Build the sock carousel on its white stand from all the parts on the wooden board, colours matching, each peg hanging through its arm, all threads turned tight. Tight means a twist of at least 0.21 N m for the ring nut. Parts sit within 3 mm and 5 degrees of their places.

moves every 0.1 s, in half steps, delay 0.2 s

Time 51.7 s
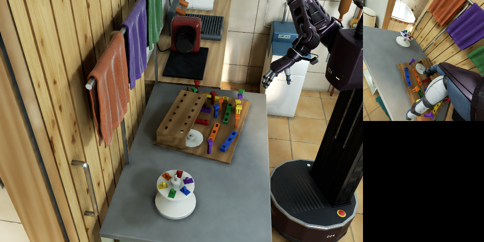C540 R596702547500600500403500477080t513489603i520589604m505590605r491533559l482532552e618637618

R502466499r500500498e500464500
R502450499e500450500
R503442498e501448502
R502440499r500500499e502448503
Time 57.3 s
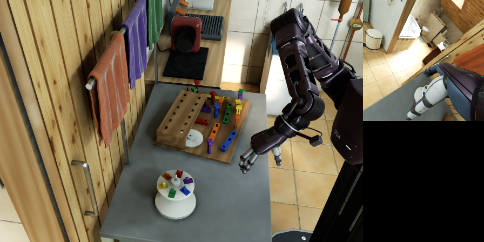C540 R555679417501600499403501476080t513489603i520589604m505590605r491533556l482532550e576615489

R460508537486492490500e453552572
R451516550484492489500e451566588
R442522565484494489500e453582601
R434530580483498492500e462594612
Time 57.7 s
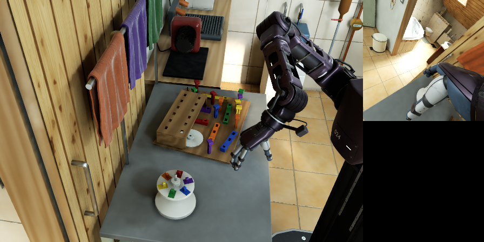C540 R549681422507599492404505472080t513489603i520589604m505590605r491533556l482532550e570622498

R429540597484502494500e477602621
R429552616486506497500e496606628
R431562634490510499500e516608630
R439570650495514503500e535604627
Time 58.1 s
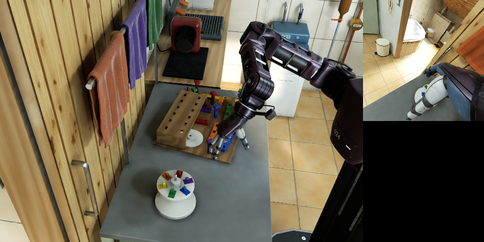C540 R536687439513597480405507470080t513489603i520589604m505590605r491533556l482532550e563639519

R451574661500516504500e556592621
R464576672507518507500e573580615
R481572675513518509500e584568606
R497564670517518508500
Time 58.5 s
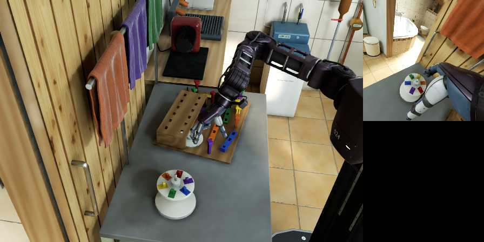C540 R524701469509597476402504479080t513489603i520589604m505590605r491533556l482532550e569659544

R509554663521518508500
R516546644522516505500
R520534625523512502500
R520522599520508502500
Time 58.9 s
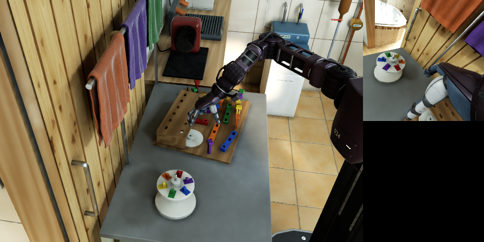C540 R524714502502599487400501491080t513489603i520589604m505590605r491533556l482532550e586669562

R518514569515506502500e546506523
R511506540510504501500e529506512
R505502516
hold
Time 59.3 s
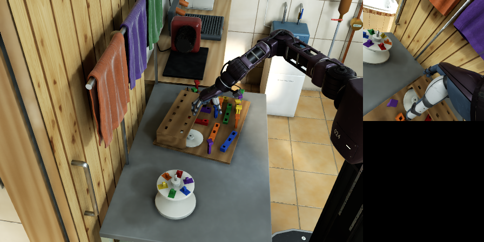C540 R527718521500600499400500496080t513489603i520589604m505590605r491533556l482532550e599670570

R501500497
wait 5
R501498494
hold
hold
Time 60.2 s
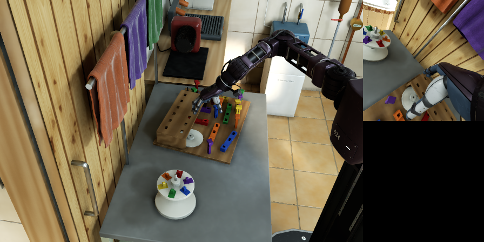C540 R528718522500600500400500497080t513489603i520589604m505590605r491533556l482532550e600670570

hold
R506522510501508502500t500510501i500487501m500489500
R512550523501514502500t500512501i500485501m500488500
R521582537500522500500t500513501i500487500m500488500
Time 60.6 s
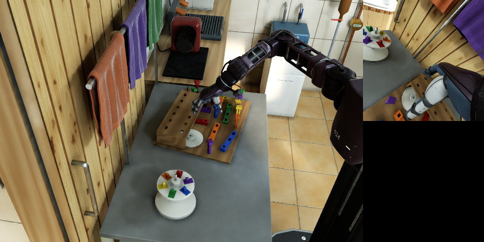C540 R528719523500600500400500498080t513491604i520586605m505588605r491533556l482532550e600670570

R524598546500526500500t500512500i500489500m500488500
R528612551500530500500t500512500i500489500m500488500
R528614551500530500500t500512500i500495500m500488500
R526608548500528500500t500505500i500495500m500495500
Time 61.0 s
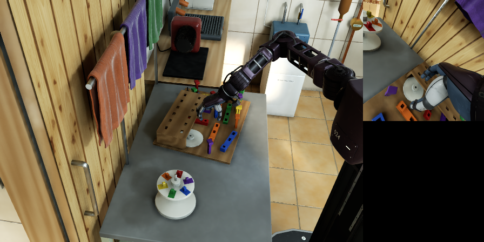C540 R531735530500600500401500512053t513506605i520570605m505573605r491533556l482532550e603672571

R520598539501524502500t500503500m500496500
R513580525501516502500t500502500
R506562510t501513498i500493499m500492498r500500498l501501498
R503534501t500504499i500497499m500497499r500501499l501500500
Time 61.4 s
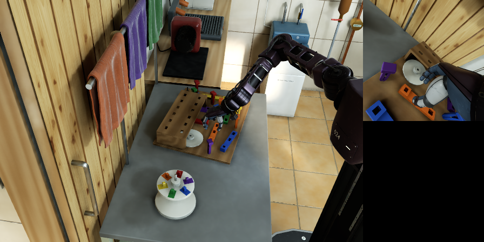C540 R536757539499600500405499531037t513514605i520564605m505564605r491533556l482532550e602677571

Rt500499500i500501500m500501500
R501500497l500500501
hold
hold
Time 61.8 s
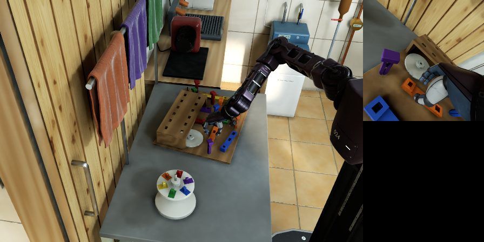C540 R536762540499600500405499531031t513518604i520562605m505562605r491534555l482533550e600678570

R502500499
R501506497502500499500
R502510496
R502512496
R502510499
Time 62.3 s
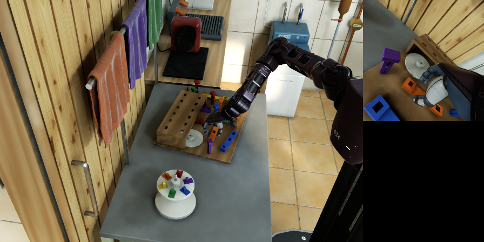C540 R537763540500600500405500531035t513516604i520563605m505563605r491534555l482533550e600679570

R502510499
R502512499
R501512497
R501512497
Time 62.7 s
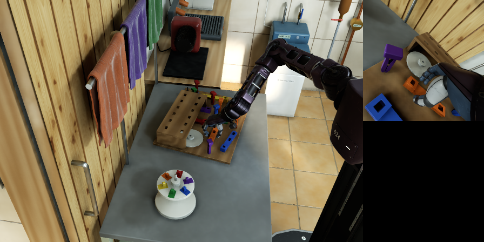C540 R537765540500600501405500531035t513516604i520563605m505563605r491534555l482533550e599680569

R501512497
R502512499
R502510499
R502510499
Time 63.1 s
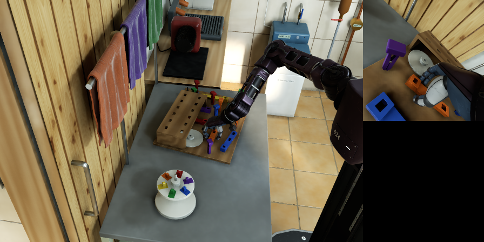C540 R537767539500600501405500531035t513516604i520563605m505563605r491534555l482533550e598681568

R502498499
hold
Rt500499500
R499500498
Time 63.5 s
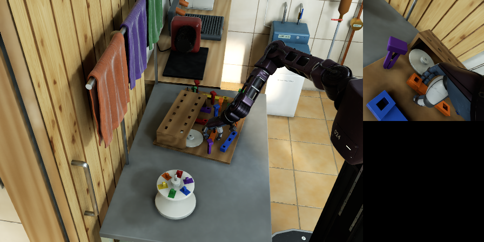C540 R537768539500600500405500531035t513516604i520564605m505563605r491534555l482533550e598681568

hold
hold
hold
hold
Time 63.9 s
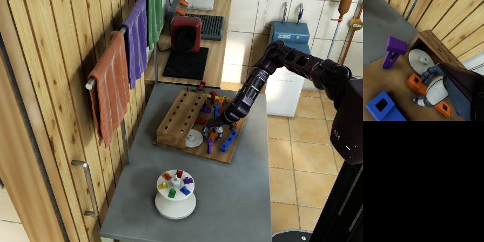C540 R537768540500600501405500531035t513515604i520563605m505563605r491534555l482533550e598681568

hold
R499498498499500498500t500505500i500495500m500495500
hold
Ri500495500
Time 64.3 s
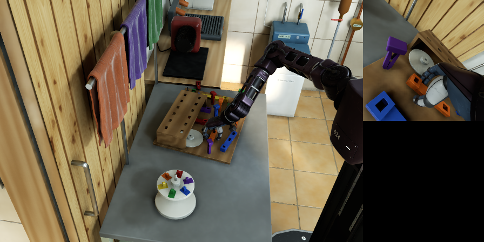C540 R537768540500600500405500531034t513516604i520563605m505562605r491534555l482533550e598681568

Rt500504500i500495500m500495500
Rt500503500i500495500m500495500
Rt500504500i500495500m500495500
Rt500504500i500495500m500495500
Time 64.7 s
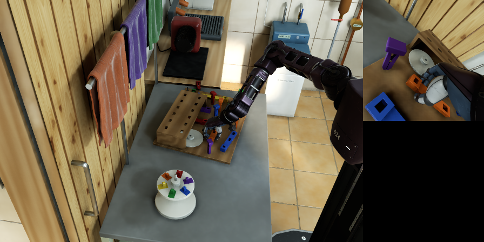C540 R537768540501600500405501531023t513521604i520557605m505557605r491534555l482533550e598681568

Rt500499500m501500500
Rt501510497i499495498m500496498l500500499
R501486497t502522492i498491496m499491495r500500497l500500498
R501460497t503530488i498487495m499487494l501500498
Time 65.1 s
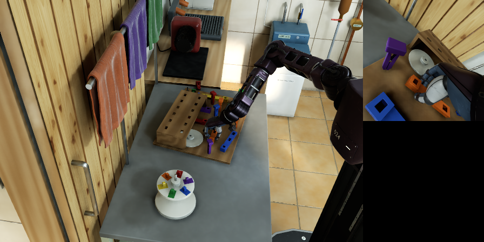C540 R537768540501600500405501531020t513521605i520553606m506554605r491534555l482533550e598681568

R498428497l501500498
R496400493498498501500i498486495m499487494r500500498l501500498
R487392475498490501500r500500498
R469396451500478500500r500500498l500500498
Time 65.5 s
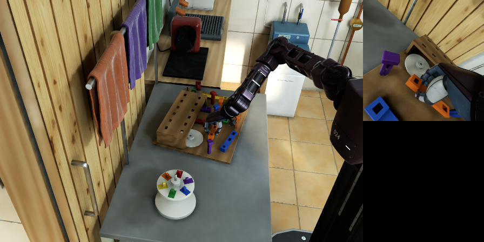C540 R536759539501600500405501531016t513524604i520553605m505553605r492534552l482533548e600678570

R449422423500466500500
R436454406500458500500i499485494r500500498l500500498
R428476394500454500500
R428486390501452502500e418512450
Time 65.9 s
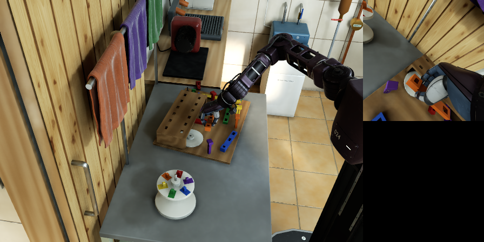C540 R528740527500600499401500512016t513524604i519553605m504553605r492534550l482533545e598675569

R428486390501452502500t502527489r500501498l500501499e419510443
R427486392501452502500
R429486391500452500500
R429488391498452501500
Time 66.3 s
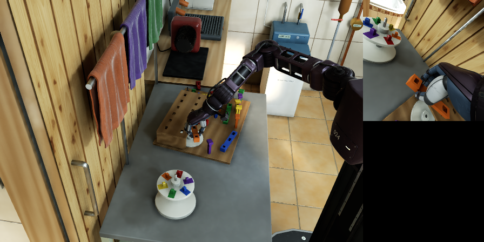C540 R515738508500600500401500483016t513524604i519553605m504553605r492534548l482534544e586677561

R429486391498452501500r500501499l500501499
R429486391499452503500
R433486398501454502500
R438488407501458502500
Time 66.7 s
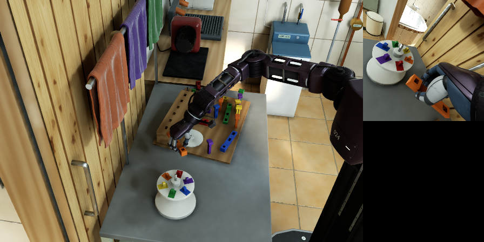C540 R500736487501600499412500452016t512524604i519553605m504553605r492535547l482535543e570679546

R452500424501466502500
R468516449499478503500
R486522474499488503500
R496512490
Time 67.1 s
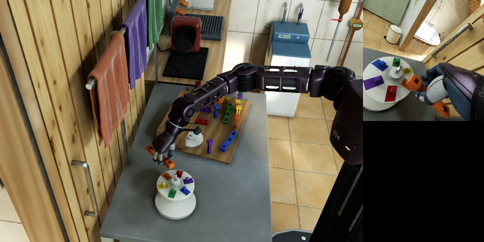C540 R488735470501600500428500431016t512524604i519553605m504553605r492535547l482535543e559681525

hold
R503500501
hold
hold
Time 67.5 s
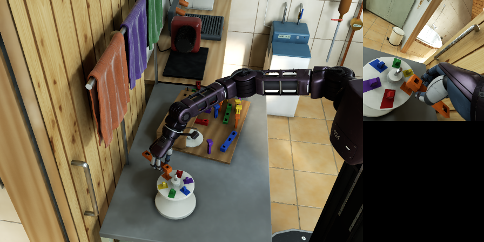C540 R487737468500600499430499428016t512524604i519553605m504553605r492535547l482535543e558683520

R502498496504500502500
R502500496507498503500
R502504496
R502508499
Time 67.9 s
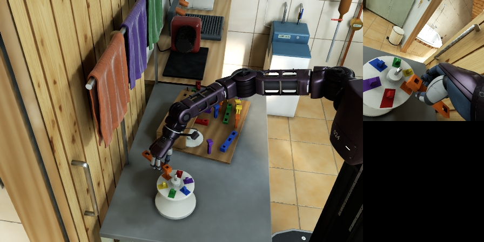C540 R486737468499600501430500428016t512524604i519553605m504553605r492535547l482535543e558683520

R502510499
R502510499
R503510498
R503510498t501527489r499501500
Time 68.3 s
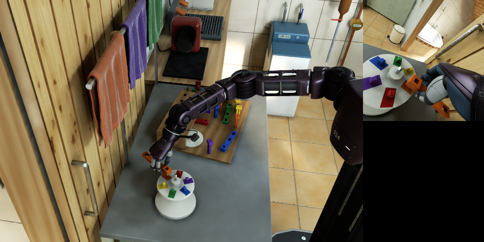C540 R486740468499600502431501428016t512524604i519553605m504553605r492535547l482535543e558684519

R503508498
R502508499
R502510499
R503512501
